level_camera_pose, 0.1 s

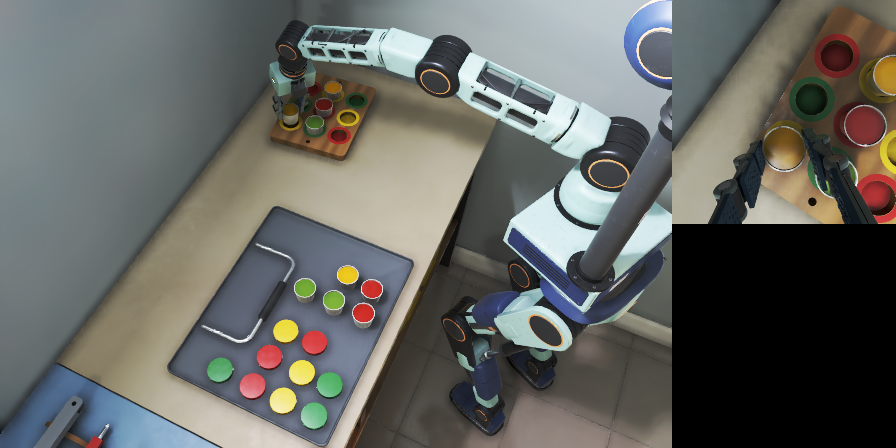R -118 1216 1204, -10 97 24, 91 -1 42, 45. Base. Camera 2072, 0 82 57, 100 0 0
R471804551490597524591499542045 B500500500

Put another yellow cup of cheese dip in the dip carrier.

R470808551490597524591500542044
